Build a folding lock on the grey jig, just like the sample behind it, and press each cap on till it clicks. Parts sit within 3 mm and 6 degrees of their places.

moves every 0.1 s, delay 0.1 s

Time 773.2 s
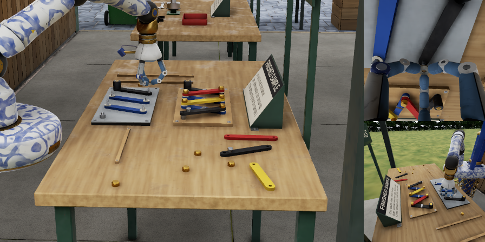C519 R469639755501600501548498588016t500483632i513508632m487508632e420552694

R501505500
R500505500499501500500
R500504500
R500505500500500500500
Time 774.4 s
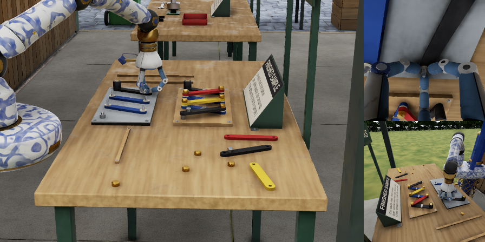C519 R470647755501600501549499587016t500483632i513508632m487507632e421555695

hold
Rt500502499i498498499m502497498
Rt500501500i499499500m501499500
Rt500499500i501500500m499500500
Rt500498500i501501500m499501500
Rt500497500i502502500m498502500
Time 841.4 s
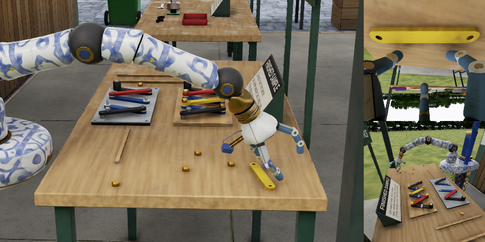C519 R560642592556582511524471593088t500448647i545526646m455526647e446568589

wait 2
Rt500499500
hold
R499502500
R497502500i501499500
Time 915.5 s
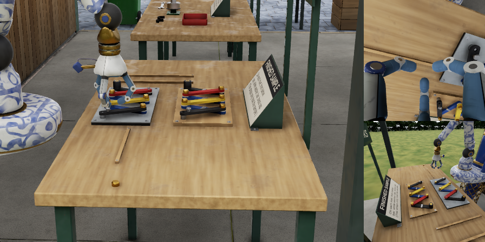C519 R450628655501600500530499595032t500476632i521512633m479512633e389513665

R505501445499504500500
R505502445499504500500
R505503445499505500500
R504504445499505500500
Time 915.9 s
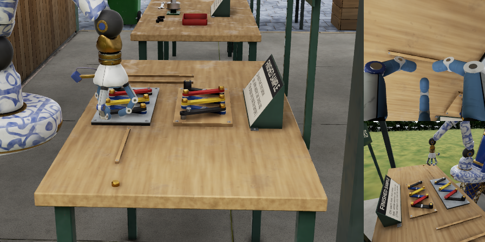C519 R453629631500600500536500593032t500476632i521512633m479512633e395516657

R504505445499504499500
R505505445499504499500
R505506445499504500500
R505508446499504500500
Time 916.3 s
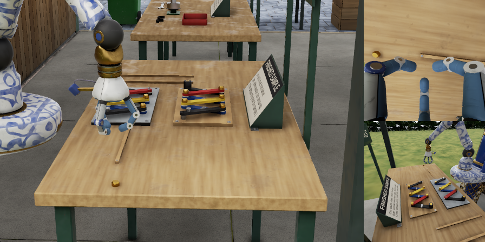C519 R455630610501600500541500591032t500476632i521512633m479512633e399520649

R505509448499504500500
R504510453499503499500
R504511459499502499500
R503512467499502500500
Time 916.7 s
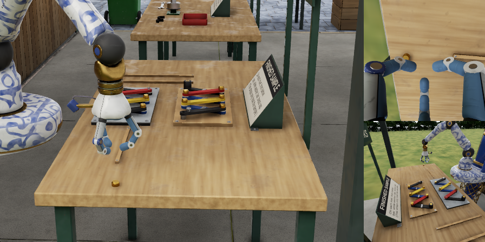C519 R458635588501600500546500589032t500476632i521512633m479512633e406529637

R503513475499502500500
R502512485
R500510492
R500506497
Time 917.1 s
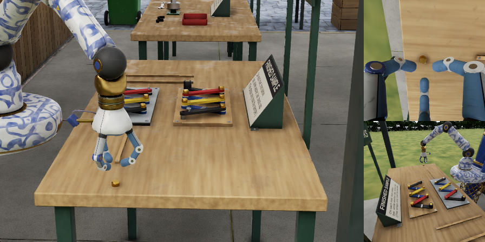C519 R459640579500600500548500588032t500476632i521512633m479512633e409536629

hold
hold
hold
R502507500
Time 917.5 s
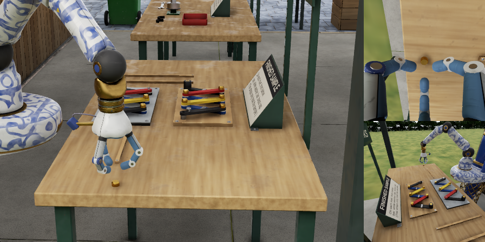C519 R459641578501600499548500588032t500476632i521512633m479512633e410537629

R503514500
R503518500
R501518500
R500516501
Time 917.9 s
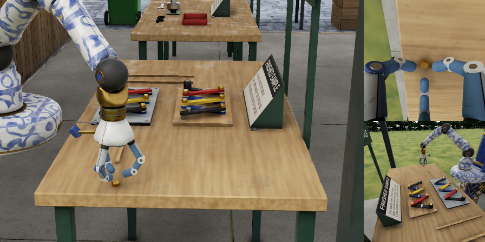C519 R460647578500600499548500588032t500476632i521512633m479512633e411540627

R500511500
R500505500
R500501500
hold
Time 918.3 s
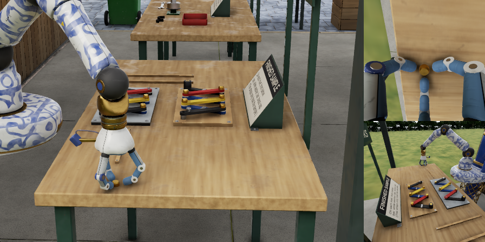C519 R460651578501600499548500588032t500476632i521512633m479512633e413542626

hold
Rt500505500i496497500m504497500
hold
Ri496497500m504497500
Rt500503501i495498500m505498500
Rt500503501i495498500m505498500
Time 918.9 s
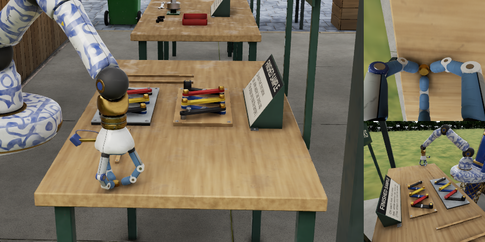C519 R460651578501600499548500588024t500480632i517510633m483510633e413542626

Rt500503500i495498500m505498500
Rt500504500i496497500m504497500
Rt500502500i500499500m504497500
Rt500504497i494496496m506497496
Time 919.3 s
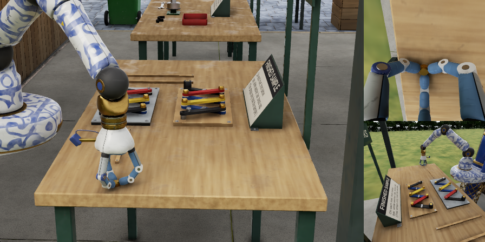C519 R460651578501600499548500588015t500483633i513508633m487508633e413542626

Rt500509494i487493490m512493490
Rt500506495i490495493m508496493
Rt500504497i493496495m505497495
Ri492496494m506496495
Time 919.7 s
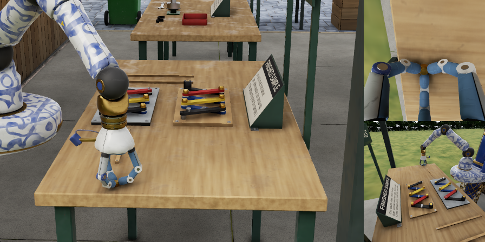C519 R460651578501600499548500588013t500484632i513507633m489507633e413542626

Rt500505497i492495494m507496495
Ri491495494m508496494
hold
Rt500506496i490494493m510495493
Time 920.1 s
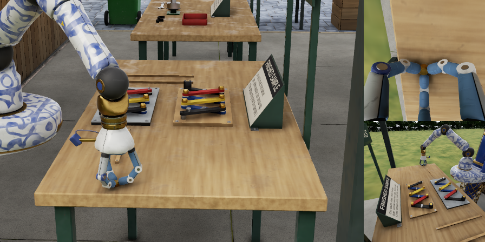C519 R460651578501600499548500588013t500484632i512507632m488507632e413542626

Rt500507495i489493492
Rm511495492
Rt500508495i488493491m512494491
Ri487492490
R500495501t500509495m513493490
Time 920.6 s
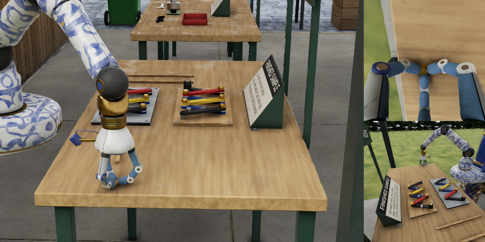C519 R460651578501600499548500588013t500484632i512507632m488507632e413542626

R500487502t500509494i486491489m514493489e499493507
R501482509
R502482522t500510493i484491487m515492488
R503483535
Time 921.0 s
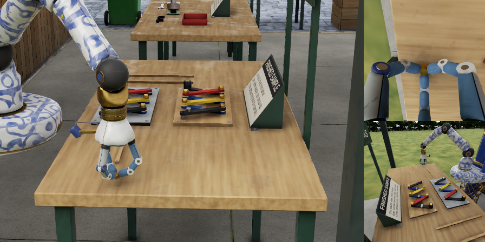C519 R460645583501600499548500588013t500484632i513507632m489507632e411537631

R505485545t500511493i483490486m516492487
R505488551
R505490553501500500500t500512492i482490485m517491486
R505492554t500513491i481489484m518491485
